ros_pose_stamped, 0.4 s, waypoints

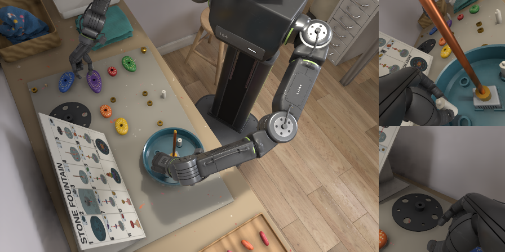R 471 -451 124, 24 36 -90, 90 -42 8, 15, tips 13 20 104, 13 59 106, 5 36 62, -9 34 55, -18 33 50. L 585 13 100, -11 -1 -99, -4 100 0, 5, tips 13 -27 104, 13 -50 105, 6 -38 53, -9 -35 48, -18 -35 43. Base. Camera 884 227 1068, -43 -21 -88, -55 83 7
right_pose: {position: {x: 0.4708, y: -0.4510, z: 0.1238}, orientation: {x: -0.817, y: -0.532, z: -0.204, w: 0.086}}
right_gripper: {position: 0.0155}
right_thumb: {thumb_x: 0.0131, thumb_y: 0.0197, thumb_z: 0.1043}
right_index: {index_x: 0.0128, index_y: 0.0593, index_z: 0.1057}
right_middle: {middle_x: 0.0053, middle_y: 0.0362, middle_z: 0.0619}
right_ring: {ring_x: -0.0087, ring_y: 0.0341, ring_z: 0.0550}
right_little: {little_x: -0.0183, little_y: 0.0326, little_z: 0.0500}
left_pose: {position: {x: 0.5851, y: 0.0125, z: 0.1002}, orientation: {x: 0.020, y: -0.998, z: 0.003, w: 0.056}}
left_gripper: {position: 0.0048}
left_thumb: {thumb_x: 0.0130, thumb_y: -0.0268, thumb_z: 0.1043}
left_index: {index_x: 0.0135, index_y: -0.0501, index_z: 0.1051}
left_middle: {middle_x: 0.0057, middle_y: -0.0383, middle_z: 0.0527}
left_ring: {ring_x: -0.0086, ring_y: -0.0351, ring_z: 0.0475}
left_little: {little_x: -0.0180, little_y: -0.0348, little_z: 0.0433}
base: {forward: 0.0000, left: 0.0000, turn_left: 0.000}

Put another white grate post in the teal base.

right_pose: {position: {x: 0.4707, y: -0.4513, z: 0.1237}, orientation: {x: -0.817, y: -0.532, z: -0.204, w: 0.086}}
right_thumb: {thumb_x: 0.0130, thumb_y: 0.0190, thumb_z: 0.1043}
right_index: {index_x: 0.0124, index_y: 0.0598, index_z: 0.1049}
right_middle: {middle_x: 0.0053, middle_y: 0.0363, middle_z: 0.0621}
right_ring: {ring_x: -0.0087, ring_y: 0.0342, ring_z: 0.0550}
right_little: {little_x: -0.0181, little_y: 0.0327, little_z: 0.0500}
left_pose: {position: {x: 0.5872, y: 0.0229, z: 0.0723}, orientation: {x: 0.020, y: -0.998, z: 0.000, w: 0.054}}
left_gripper: {position: 0.0000}
left_thumb: {thumb_x: 0.0138, thumb_y: -0.0393, thumb_z: 0.1005}
left_index: {index_x: 0.0152, index_y: -0.0392, index_z: 0.1010}
left_middle: {middle_x: 0.0057, middle_y: -0.0383, middle_z: 0.0526}
left_ring: {ring_x: -0.0088, ring_y: -0.0353, ring_z: 0.0474}
left_little: {little_x: -0.0176, little_y: -0.0348, little_z: 0.0432}
